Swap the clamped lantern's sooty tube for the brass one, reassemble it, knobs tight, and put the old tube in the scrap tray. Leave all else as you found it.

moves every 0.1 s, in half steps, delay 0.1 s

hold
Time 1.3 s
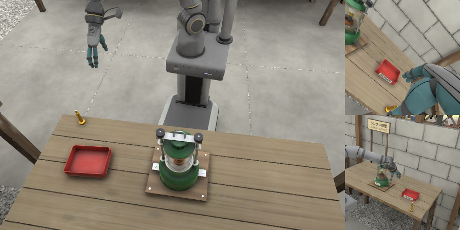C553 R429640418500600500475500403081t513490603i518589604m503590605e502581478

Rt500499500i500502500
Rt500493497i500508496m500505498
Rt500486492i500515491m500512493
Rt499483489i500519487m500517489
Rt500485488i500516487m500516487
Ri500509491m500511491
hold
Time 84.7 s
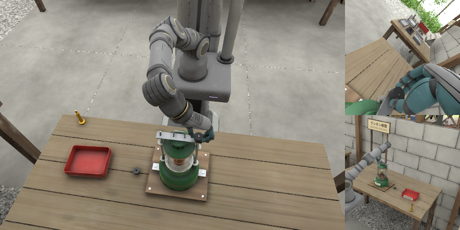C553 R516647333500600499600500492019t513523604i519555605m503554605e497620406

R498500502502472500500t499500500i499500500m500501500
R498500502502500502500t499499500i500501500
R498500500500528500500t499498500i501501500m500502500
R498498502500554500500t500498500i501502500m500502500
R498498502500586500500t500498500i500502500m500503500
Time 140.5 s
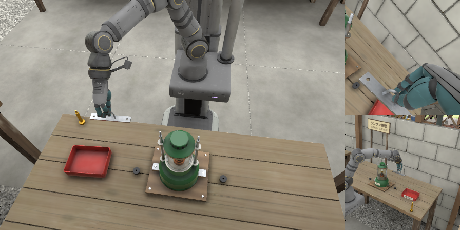C553 R440652361500600500485500401001t513531605i518544606m504546605e494597445

R429602564502498500500
R437608561
R446616553
R455622546
R464628538
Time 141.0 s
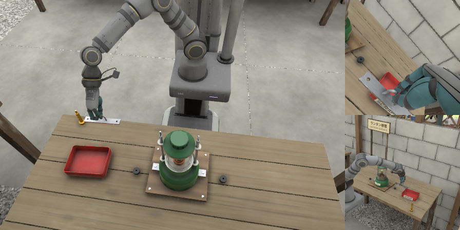C553 R427676373500600501486501401001t513531605i518544606m504546605e482603449

R471632533
R479632524t502508498
R488626516
R493604509
R499578504
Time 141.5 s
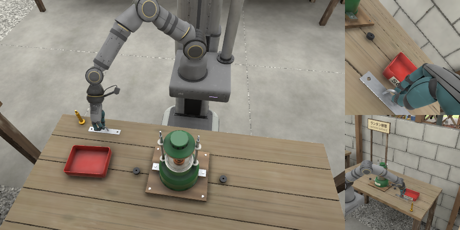C553 R423701378501600501485501401001t513531605i518544606m504545605e472612451

R500550500
R502532500
hold
R500506500
hold
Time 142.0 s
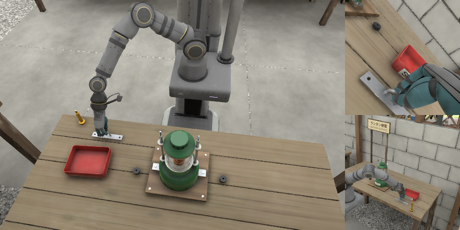C553 R423710379500600501485501401001t514531605i518544606m504545605e468618451

hold
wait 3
R502498498
hold
hold
Rt501504499i500497499m500499500
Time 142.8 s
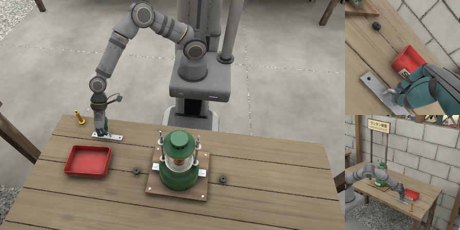C553 R423710378500600501485501401001t514531605i518544606m504545605e468618451

Rt499500500i500499500m500499500
Rt500499500i500501500m500501500
Rt500498500i500502500m500502500
Rt500498500m500503500
Rt500497500i500503500m500503500
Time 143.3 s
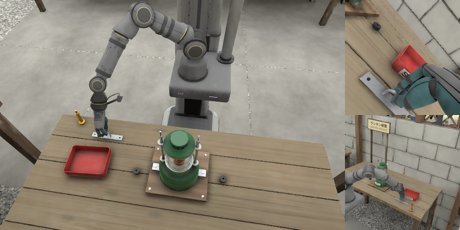C553 R423710378500600501485501401006t513528605i518546606m504547606e468618451

Rt500493499i500510499m500508499
Rt500495499
Ri499507499m500506500
hold
R502488500
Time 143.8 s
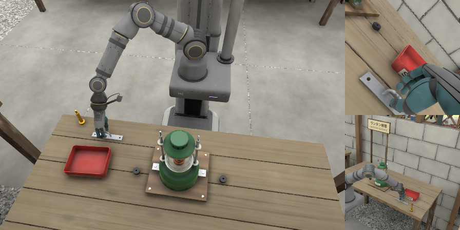C553 R423710378500600501485501401020t513523604i518556605m504555605e468618451

R502466500
R505440495t499494500i500506500m499506500
R512420486t499489500i500511500m499511500
R524404472t500484500i500516500m500516500
R539394455t500482500i500518500m500518500
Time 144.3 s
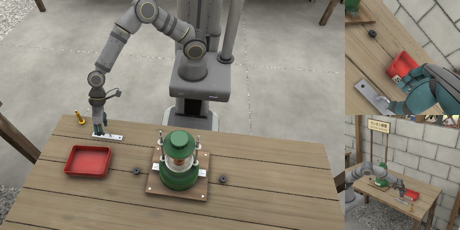C553 R424698377500600501485501401039t512514604i517566605m503566605e473611450

R554392443t500485500i500514500m500514500
R565394435
R572398432
R578402431
R582406432
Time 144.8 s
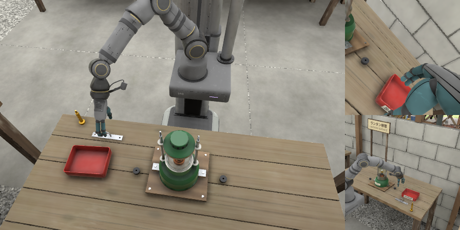C553 R438676364500600501485501401068t512499604i518579605m503579605e486601445

R587410434
R589412437
R593414439
R598416442
R602420443
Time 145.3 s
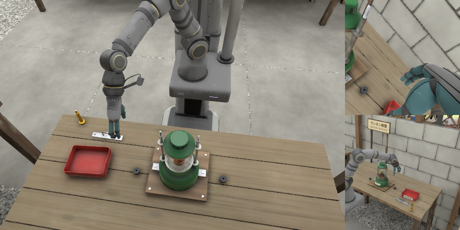C553 R457657350500600501485501401068t512499604i518579605m503579605e499596442

R607424447498500500500
R611428450
R616434455
R621440458
R620456465
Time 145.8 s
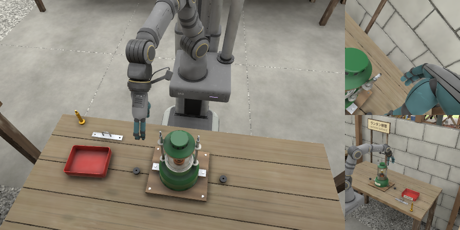C553 R481642340500600500485500401068t512499604i518579605m503579605e508593440

R617474471
R600500478
R577528486500502500500
R549552490
R524570496
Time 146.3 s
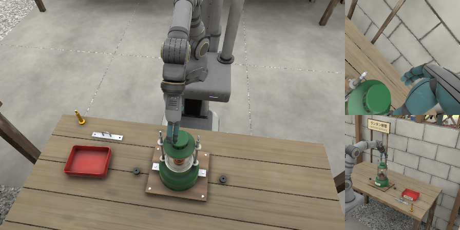C553 R501643336499600500484500401068t512499604i518579605m503579605e512593440

R508570499
R500558500
R500538500
hold
hold
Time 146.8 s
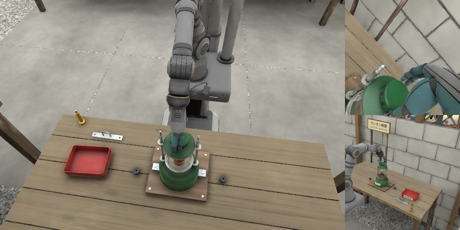C553 R502654335500600500484500401068t512499604i518579605m503579605e512593439

hold
Rt500506500i500494500m500495500
hold
Rm500495500
Rt500505500i500495500m500495500
Rt500505500i500495500m500495500
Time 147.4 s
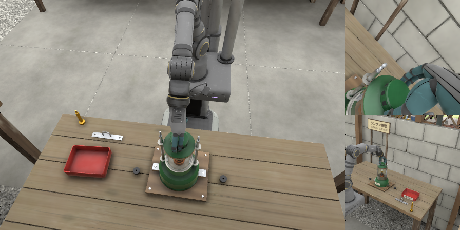C553 R502654336500600500484500401057t513504604i517574605m503574605e512593439

Rt500501500i500495500m500495500
Rt500501500i500499500m500499500
Rt500508500i500496500m500499499
Rt501516500i500492500m500497500
Rt501519498i500489499m500495499
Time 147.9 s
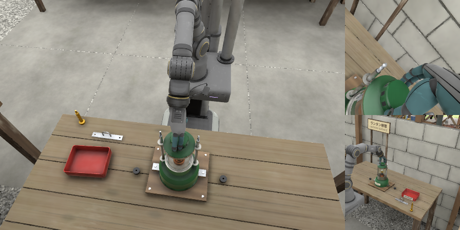C553 R502654336500600500484500401053t513506604i518571605m503572605e512593439

hold
Rt501517498i500488499m500493499
hold
Ri499488499
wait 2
R500492500
R500482500
R500466500
R498450500
R498436500
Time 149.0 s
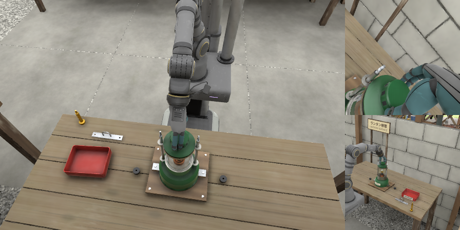C553 R502650336500600500484500401051t513507604i518571605m503571605e512593439

R498428500
R500426500
R502430498
R513442490500498500500
R529456477500494500500
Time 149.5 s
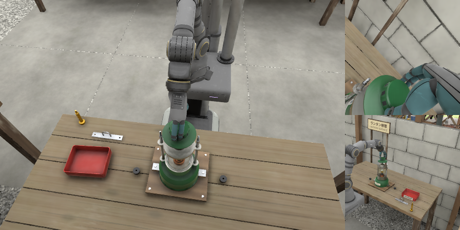C553 R503636335500600500484500401051t513507604i518571605m503571605e513593439

R557474461500490500500e484514462
R583488446500488500500
R602506439500486498500
R612520440500486498500
R615536445500486500500
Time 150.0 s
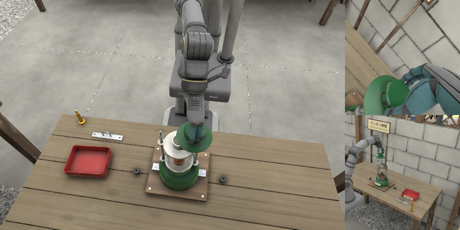C553 R517632326500600500492500400051t513507604i518571605m503571605e511597428

R616546451500486500500
R613558458498486500500
R609568462498486498500
R604578469500488500500
R599586474500490500500
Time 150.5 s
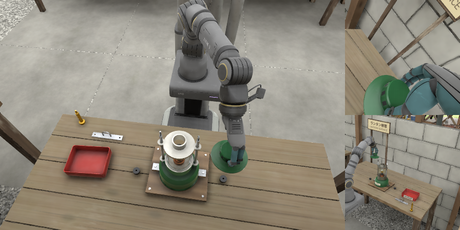C553 R542644316500600500502500400051t513507604i518571605m503571605e517604416

R592594479500490500500
R583602485498490498500t499517498m501494499
R573610488500492498500
R564616492500492500500
R554620493500494500500e523538466
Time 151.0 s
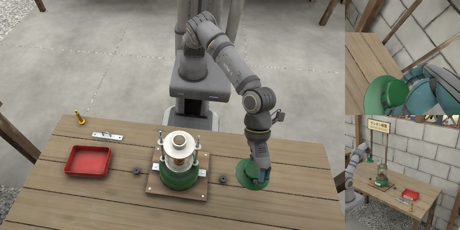C553 R560665312500600500509500400051t512507604i518571605m504571605e523611408

R546624497e521540466
R536628498500496498500t502517498
R528628500
R518626499
R510618500498498500500
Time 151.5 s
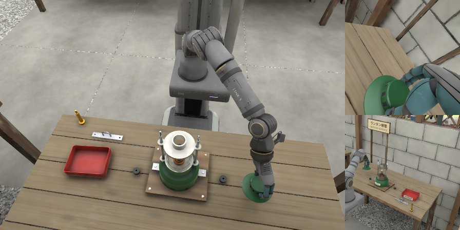C553 R569693312500600501512501401051t512507604i518571605m504571605e528620401

R504596501
R500570502
R500544500
R500528500
hold
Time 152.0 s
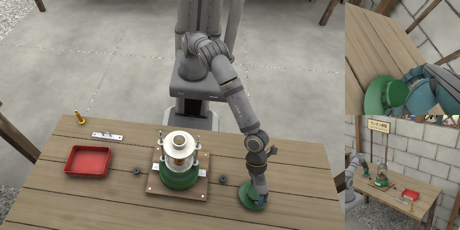C553 R570710312500600500513500401051t512507604i518571605m504571605e532626399

hold
R498500500
hold
hold
Rt503517498
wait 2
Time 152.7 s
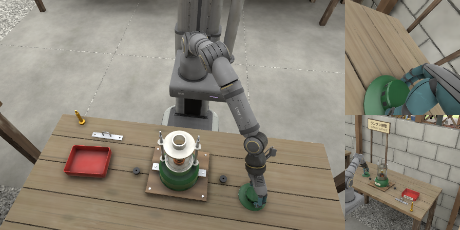C553 R570712311500600500513500401051t513507604i518571605m504571605e532627398

R496498503
hold
hold
Rt500517498
hold
hold
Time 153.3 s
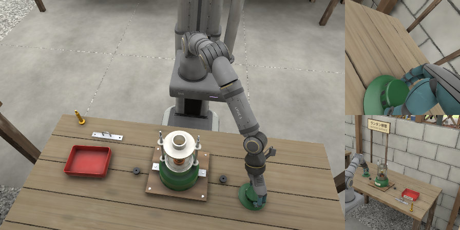C553 R570712312500600500513500401051t514507604i518571605m504571605e532626398

Rt500509500i500494500m500497500
Rt501500500i500500501m500499500
Rt500499500i500501500m500501500
Rt500499500i500502500m500502500
Rt500499500m500503500
Rt500498500i500503500m500503500
Rt500493500i500507500m500507500
Rt500494500i500506500
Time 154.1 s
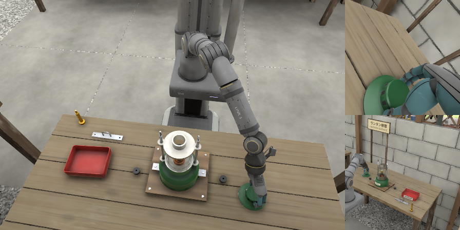C553 R570711312500600500513500401060t513503604i518576606m504576605e532626398

Rt499496500m500504500
hold
R498486500
R498464500
R496432501t500506500i500496500m500495500
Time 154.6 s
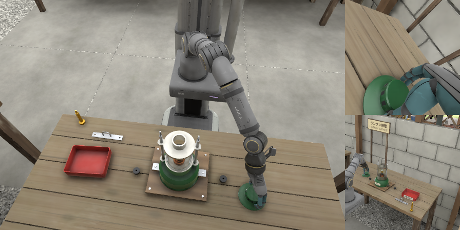C553 R570710312500600500513500401068t513499604i518579606m503580605e532625399

R492400501
R480378501500502500500i500496500m500495500
R464368504502504500500i500499500m500499500
R450368506502506500500t500507500i500496500m500498500
R436372508500506500500t500502500i499500500m500499500
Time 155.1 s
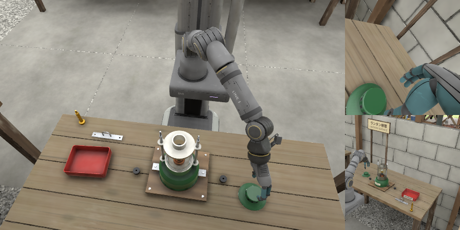C553 R565686312500600500511500401057t513505604i518575606m504575605e526615405

R425378512500508500500t500499500i500499500e454452542
R417384513500508500500t500498500
R409390516502510500500t500498500
R404394521502510500500
R399400526500510500500
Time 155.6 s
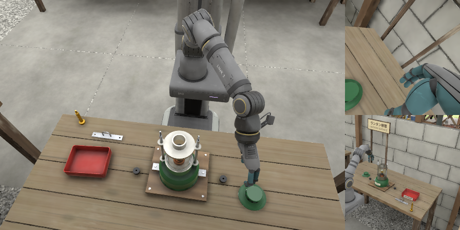C553 R548661315500600500504500400056t513505604i518574606m504574605e517605414

R396406531500512500500
R390412536500512500500
R389418540500514500500
R384430547500514500500
R383440555502514500500
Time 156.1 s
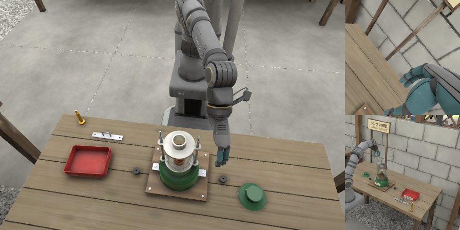C553 R527644321500600499496499400056t513505604i518574606m504574605e512599424

R386462559502514500500
R398486559502514502500
R417520552500512502500
R438552540500510500500
R458576527
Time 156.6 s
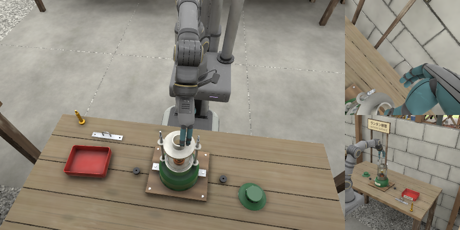C553 R505641334500600500486500401056t513505604i518574606m504574605e512593438

R476588514
R491580506
R498562500
R500538500
hold
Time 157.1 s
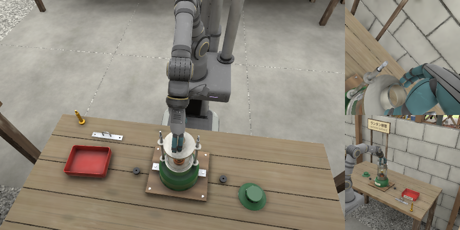C553 R502656336500600500485500401056t513505604i518574606m504574605e511593438

hold
hold
Rt500505500i500496500m500495500
hold
Rt500505500i500496500m500495500
Rt500505500i500496500m500495500
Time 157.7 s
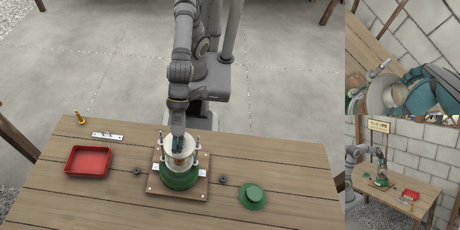C553 R502657336500600500485500401049t513509604i518571606m504570605e511593438

Rt500505500i500495500m500495500
Rm500495500
Rt500499500i500495500m500495500
Rt500501500i500499500m500499500
Rt500506499i500497499m500499499
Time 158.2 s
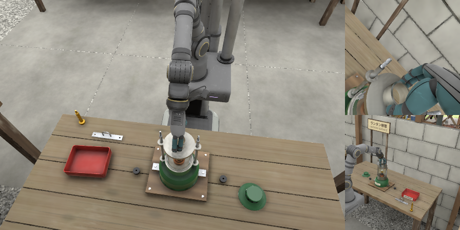C553 R502657336500600500485500401042t513511604i518565606m504564606e511593438

Rt500511499i500496499m500498499
Rt501512499i500495499m500497499
Ri500494499m500496499
Rt500509499
Rt500507499i500495499
Ri500496500
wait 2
R498492498500502500500
R498482498
R498466498
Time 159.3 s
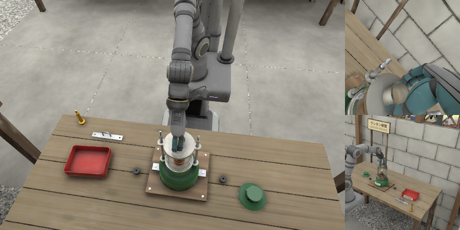C553 R502657336500600500484500401040t513513604i518565605m503565605e511593438

R500452500
R498440500t500509499i499495499
R498434500t500510499i499494499
R498430500t500511498i499493499
R498430500
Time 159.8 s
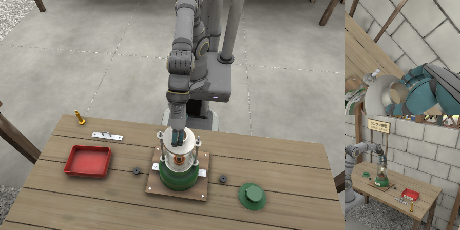C553 R502646336500600500484500401039t513513604i518565605m503564605e512593440

R502434500
R510442498500502500500t500510499
R534454499500506500500
R562466498500508500500
R595482501500512500500
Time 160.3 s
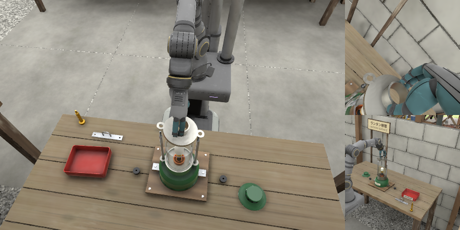C553 R505634335500600500482500402039t513513604i518565605m503564605e514592440

R616498504500516500500
R627516510500518500500
R626534516500518500500
R621550521500516500500
R613566524500514500500
